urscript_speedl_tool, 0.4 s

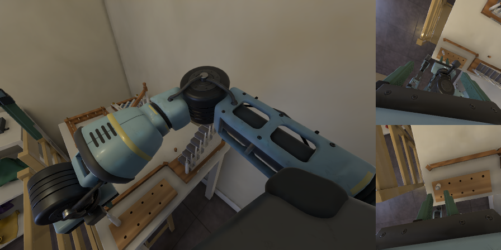R -250 418 137, -18 97 19, 68 -1 73, 26. L -320 154 124, 0 100 0, 54 0 84, 110. Base. Head -29 38. Camera 606, 0 62 79, 100 0 0

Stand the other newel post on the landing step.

speedl(in_tool([0.002, -0.010, 0.087, 0.00, 0.02, 0.04]), a=5) # right
rq_move(195) # right
speedl(in_tool([0.000, 0.000, 0.000, 0.00, 0.00, 0.00]), a=5) # left
rq_move(0) # left
set_base([0.000, 0.000, 0.000])
set_head([0.00, 0.00])
